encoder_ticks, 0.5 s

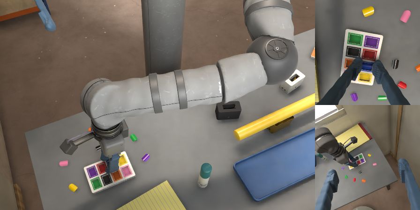R joints 52 44 -32 136 97 -107 -107, 498 -116 326, 57 47 -68, 54 -83 -13, 124. L joints 70 28 -86 87 -137 93 -9, 571 100 28, 8 -7 -99, -66 -76 0, 22. Camera 850 371 802, -52 -24 -82, -41 91 -1
2639,2544,1680,3594,3152,828,832,124,2844,2367,1068,3039,487,3109,1945,22

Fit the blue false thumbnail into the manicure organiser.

2639,2544,1680,3594,3152,828,832,124,2802,2533,1147,3282,444,3010,2050,63
